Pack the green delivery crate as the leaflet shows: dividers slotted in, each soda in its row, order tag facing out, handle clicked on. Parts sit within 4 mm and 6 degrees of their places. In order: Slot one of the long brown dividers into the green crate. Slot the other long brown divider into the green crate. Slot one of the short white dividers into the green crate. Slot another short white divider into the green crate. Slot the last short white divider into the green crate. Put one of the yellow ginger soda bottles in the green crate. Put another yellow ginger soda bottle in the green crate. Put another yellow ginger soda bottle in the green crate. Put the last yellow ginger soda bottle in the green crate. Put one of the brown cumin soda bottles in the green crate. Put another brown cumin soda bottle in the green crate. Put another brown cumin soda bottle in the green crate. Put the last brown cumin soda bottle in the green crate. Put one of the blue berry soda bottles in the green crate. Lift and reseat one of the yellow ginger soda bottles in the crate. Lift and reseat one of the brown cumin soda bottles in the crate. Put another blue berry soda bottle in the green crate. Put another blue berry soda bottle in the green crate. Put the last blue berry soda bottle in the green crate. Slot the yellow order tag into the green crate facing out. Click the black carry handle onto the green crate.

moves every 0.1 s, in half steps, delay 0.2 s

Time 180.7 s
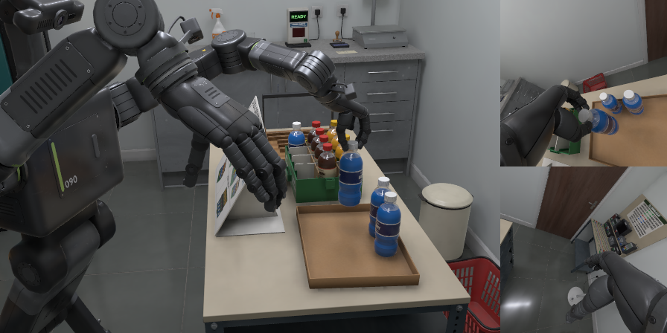C525 R490567382500600500592500460096t515488623i521606624m504606625r487607622l472604602e405563373 L558612520500600500412500453021t515470624i524434625m507435625r490457556l478459551e486566572

L486410543e481474521
L480442572500498500500e475490548
L476474595500496500500e469506569
L475492606500494500500e467518577
L475496606e464522576
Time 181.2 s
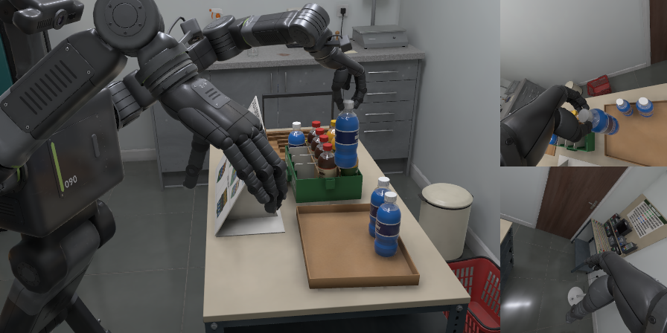C525 R490568381500600500592500460096t515488623i521606624m504606625r487607622l472604602e405563373 L555591531500600500412500452021t515470624i524434625m507435625r490457556l478459551e481558576

L474498605500496500500e461524571
L473496603500496500500
L472494601501496502500
L472494601501496502500
L472496601500496500500
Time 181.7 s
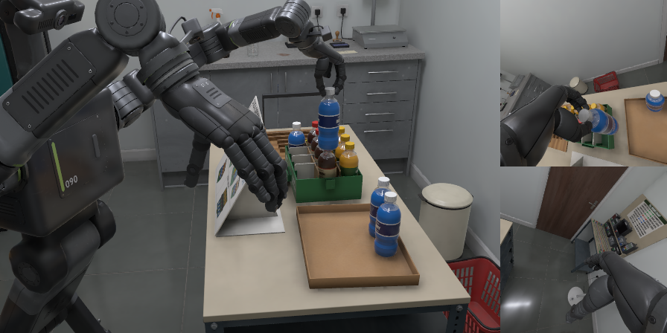C525 R491567382500600500592500460096t515488623i521606624m504606625r487607622l472604602e405563373 L548591559500600500414500448021t515470624i524434625m507435625r490457556l478459551e471564596

L470496602500496500500
L473496603500496500500
L473494603502494499500
L472496601502494499500
L473502598500496500500
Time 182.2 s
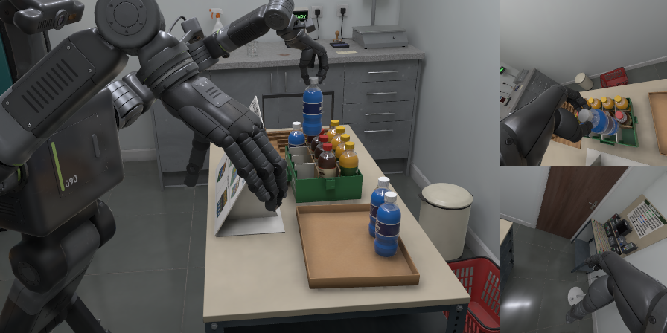C525 R490567382500600500592500460096t515488623i521606624m504606625r487607622l472604602e405563373 L541591587500600499416500445021t515470624i524434625m507435625r490457556l478459551e460575609

L476526586500496500500
L480554568
L487574538
L495580512
L496568497
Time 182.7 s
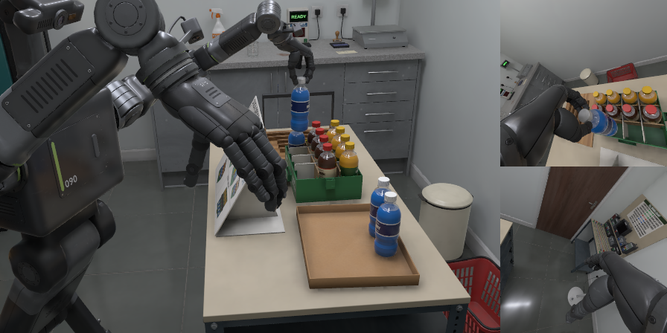C525 R490567382500600500592500460096t515488623i521606624m504606625r487607622l472604602e405563373 L535599610500600499418500442021t515470624i524434625m507435625r490457556l478459551e450587617

L497550495
L498522496
L497506499
hold
hold
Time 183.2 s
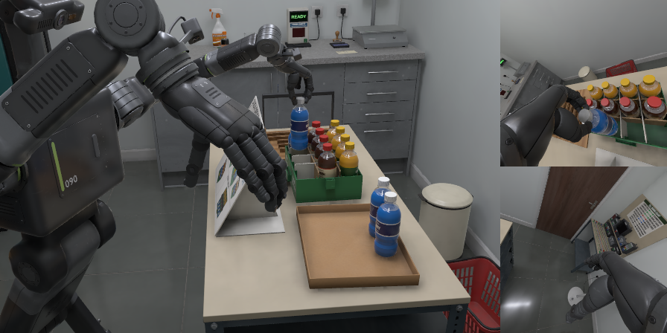C525 R490567382500600500592500460096t515488623i521606624m504606625r487607622l472604602e405563373 L535614610500600500418500442021t515470624i524434625m507435625r490457556l478459551e445594619

hold
hold
L496492497
hold
L498494496
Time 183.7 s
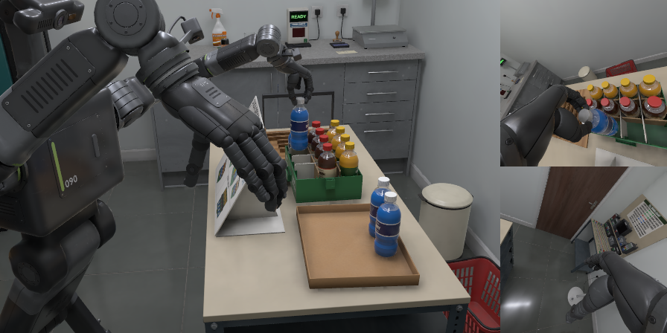C525 R490567382500600500592500460096t515488623i521606624m504606625r487607622l472604602e405563373 L535614610500600500418500442021t515470624i524434625m507435625r490457556l478459551e445594619

hold
hold
Lt501489497i500505499m499506497
L497500499502500499500
L496506500
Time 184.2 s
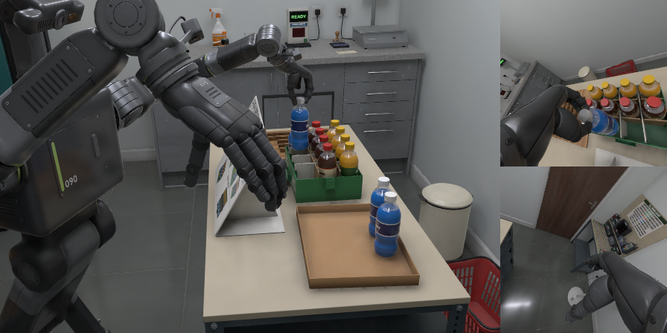C525 R490567382500600500592500460096t515488623i521606624m504606625r487607622l472604602e405563373 L535614610500600500418500442021t515470624i524434625m507435625r490457556l478459551e445594619

L496520500503500496500
L497534499
L497550499
L496562497
L496566497
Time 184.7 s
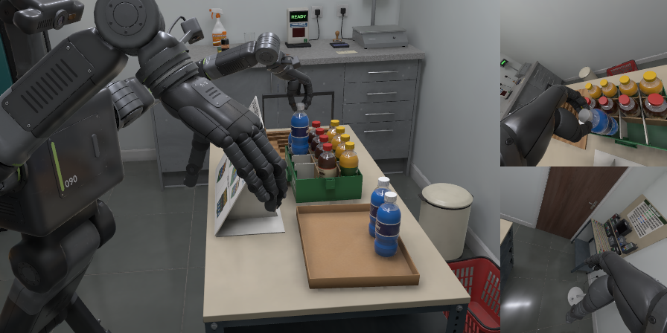C525 R490567382500600500592500460096t515488623i521606624m504606625r487607622l472604602e405563373 L535620610502600501418502442020t515470624i524434625m506436624r490457556l478459551e443596620

L497562499
L497552499
L497540499i499506499m500506498
L496528497
L498514496
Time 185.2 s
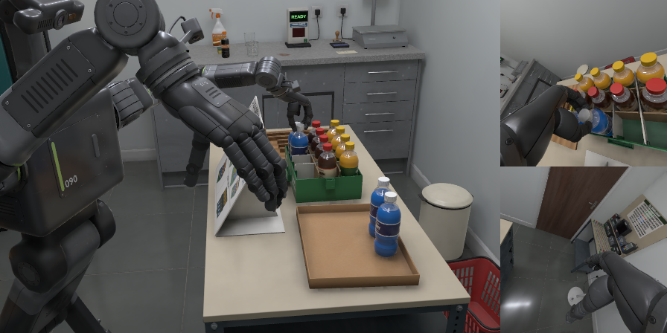C525 R490567382500600500592500460096t515488623i521606624m504606625r487607622l472604602e405563373 L535637610501600501418502442020t515470624i524434625m506436624r490457556l478459551e440598621

L499504498
L497498499
hold
hold
hold
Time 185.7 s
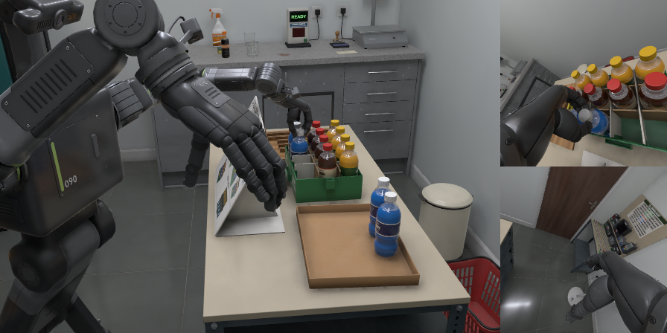C525 R490567382500600500592500460096t515488623i521606624m504606625r487607622l472604602e405563373 L535640610502600501418502442020t515470624i524434625m506436624r490457556l478459551e439598621

L499500498t501494499i499503499m500503499
L499502498t501500500i500500501m500501500
Lt500501500i500499500m500499500e504506498
Lt500501500i500498500m500498500
L497498499t500502500i500498500m500497500
L497490499t500502500i500497500m500497500
L499466498t500507500i500494500m500493500r500502504l500500502
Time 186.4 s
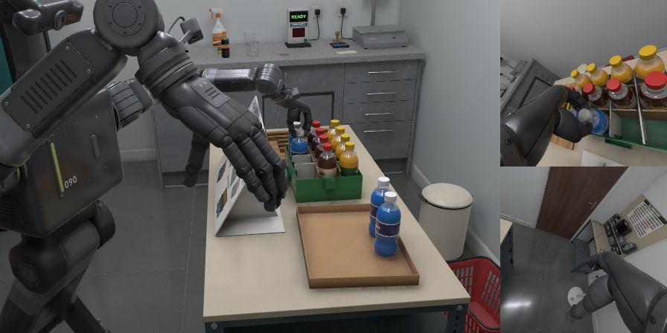C525 R490567382500600500592500460096t515488623i521606624m504606625r487607622l472604602e405563373 L535641610502600501418502442024t515472624i524433625m506434625r490457556l478459551e439599621

L501444493t500507500r500501503l500501503
L512438470500504500500r500502507l501502506
L525446443500506500500m501498501r500501504
L536466420501510502500r500500504l500500503
L543486407501510502500r500500502l500500502
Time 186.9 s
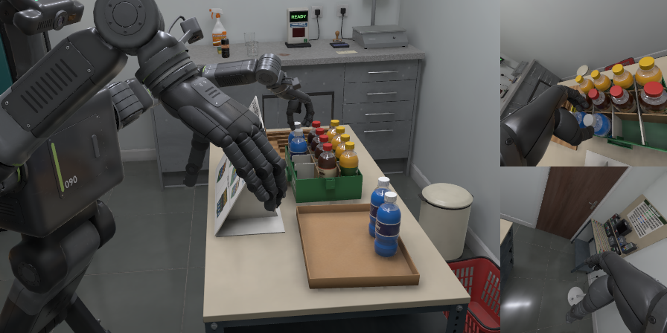C525 R490567382500600500592500460096t515488623i521606624m504606625r487607622l472604602e405563373 L536632608502600501418502443038t515480624i524426626m506427625r490458560l478460554e441597620

L545498402500512500500r500500502
L544498400498512501500e562448458
L544498400498512501500r500501501l501500501e565450452
L543494403499512498500r500501501e563454446
L542500401500512500500e559466444
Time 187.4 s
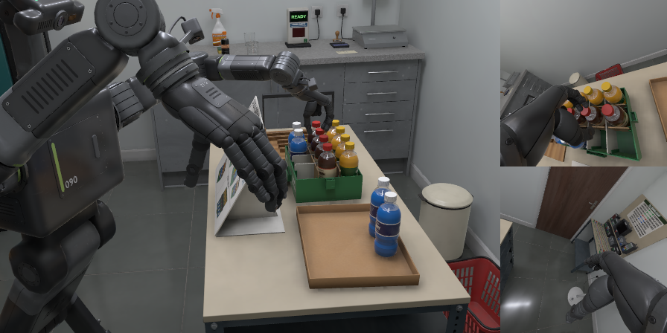C525 R490567382500600500592500460096t515488623i521606624m504606625r487607622l472604602e405563373 L548628584500600501412501452040t515481624i524426626m507426626r490459565l478461558e458585612

L543496403500512500500r500500501e560470437
L543498403500512500500e559474430
L543498403499510498500e554478429
L542496401499510498500e551482423
L540496402500512500500
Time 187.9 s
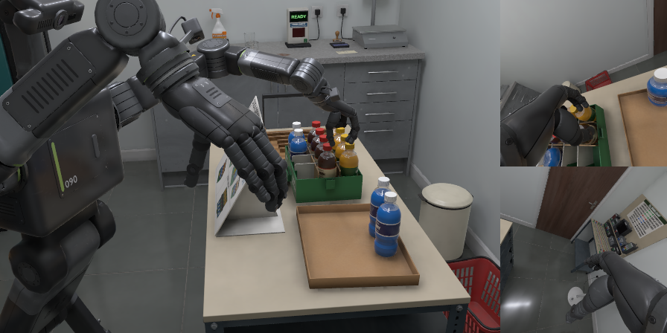C525 R491567382500600500592500460096t515488623i521606624m504606625r487607622l472604602e405563373 L561628558500600501408500461040t515481624i524426626m507426626r490460566l479461559e474575596

L542498401500512500500
L542498405497512499500
L538500414497512499500
L532506426499510498500
L522518446500506500500
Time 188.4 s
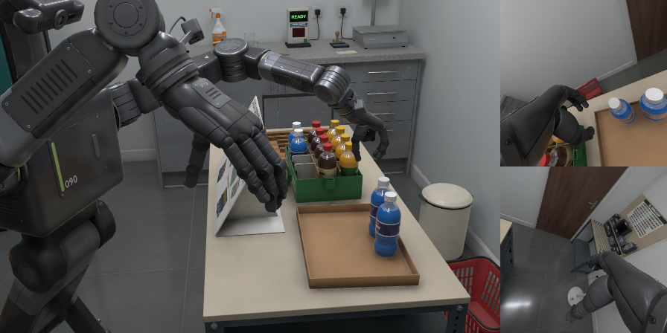C525 R490567382500600500592500460096t515488623i521606624m504606625r487607622l472604602e405563373 L573629532499600500404499471040t515481624i524426626m507426626r490460566l479461559e487573574

L512526470e512512461
L504518489e505506482
Le500502496
hold
L496498502
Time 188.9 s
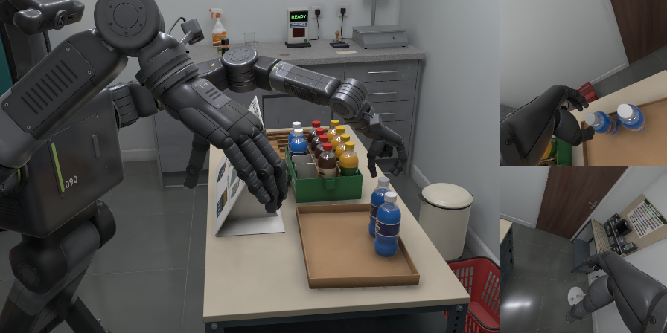C525 R490568381500600500592500460096t515488623i521606624m504606625r487607622l472604602e405563373 L579633520499600500403499476040t515481624i524426626m507426626r490460566l479461559e492576561

L498502501t500498501i499503500m500504500
L496522502501500497500t500492501i499509500m500509500
L494540501t500488500i500512500m500512500
L493536504501500497500t500494500i500506500m500506500
L496518502t500497500i500500499m500505500
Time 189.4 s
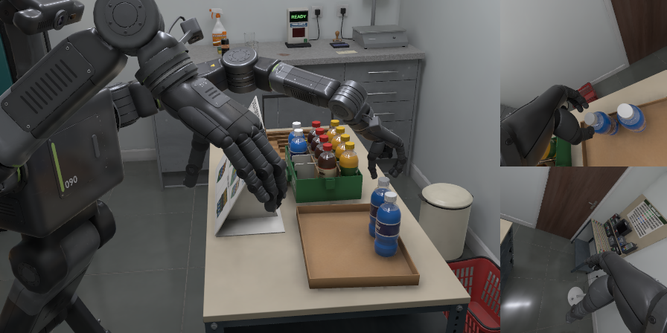C525 R490567382500600500592500460096t515488623i521606624m504606625r487607622l472604602e405563373 L579635520500600500403500476033t515478625i524430626m507430626r490460566l479461559e492577562

Lt501494498i499503499m499503498r500500499
Lt501488496i499506498m499505497r500500497l500500498
Lt501485495i499508498m499507496
Lt501486496m500507497r500500497l500500497
Lr500500497
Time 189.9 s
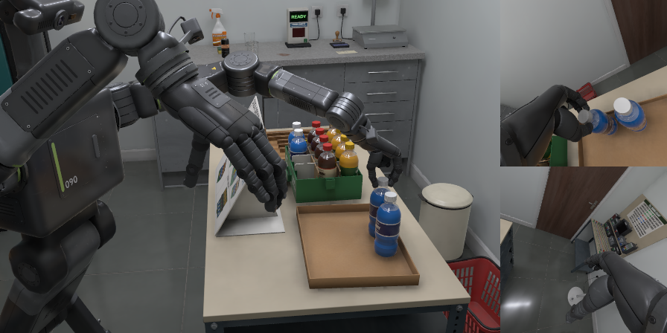C525 R490567382500600500592500460096t515488623i521606624m504606625r487607622l472604602e405563373 L579641520501600500403501476021t515472624i524436625m506436625r490460565l479461559e492579563

Lr500500497l501499498
Lr500500497l501499498
hold
Lr500499497l500500498
hold
Lr500499498l500500498
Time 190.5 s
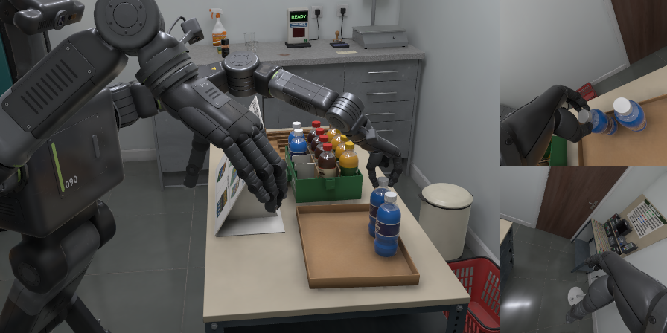C525 R490567382500600500592500460096t515488623i521606624m504606625r487607622l472604602e405563373 L579641520501600500403501476021t515472624i524436625m506436625r490460560l479460554e492579563

L496498502
hold
Lr499499499l500499499
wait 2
L497474499
L496446497499500503500
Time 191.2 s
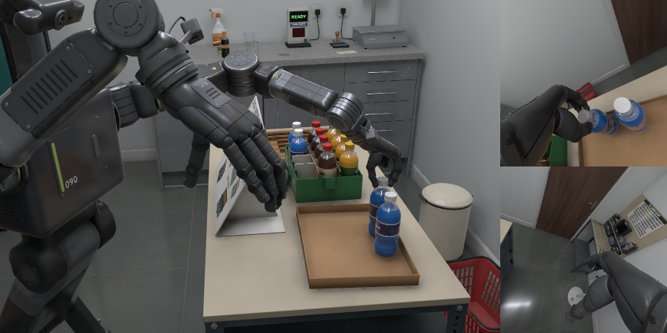C525 R490567382500600500592500460096t515488623i521606624m504606625r487607622l472604602e405563373 L579641520501600500403501476021t515472624i524436625m506436625r490458556l478459551e492579563

L496412497e492464497
L496392500e492454493
L496384500e492454488
L497384499e491458482
L497384499e493460477
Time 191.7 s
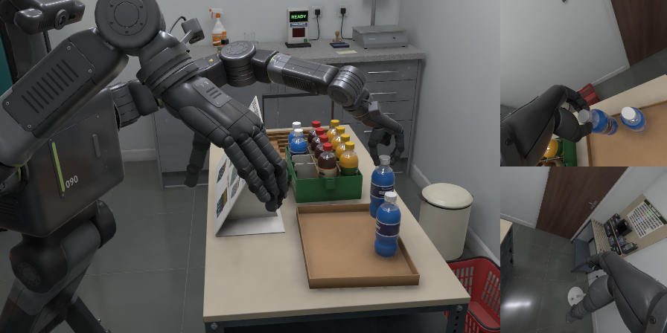C525 R490567382500600500592500460096t515488623i521606624m504606625r487607622l472604602e405563373 L578623520500600500403500476021t515472624i524436625m506436625r490458556l478459551e491572563

L496386502e488460477
L485400523500498500500
L471416546500496500500
L456446573500492500500
L447476591500490500500
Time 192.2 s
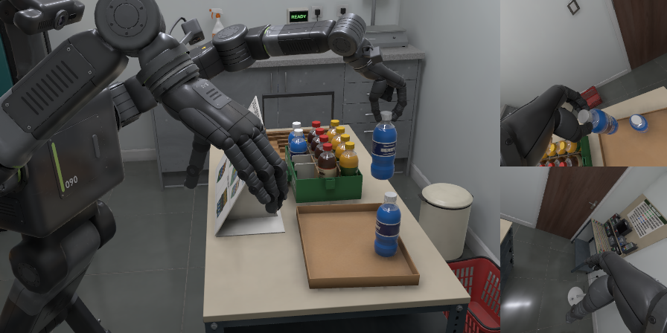C525 R491568381500600500592500460096t515488623i521606624m504606625r487607622l472604602e405563373 L577595523500600500403500475021t515472624i524436625m506436625r490458556l478459551e488561560

L444496599500490500500e462502595
L445498596500490500500e458506590
L446498594501490502500e460514580
L445496592501490502500t500487496m500506498r500499499e456522578
L443496593501490502500e454528574
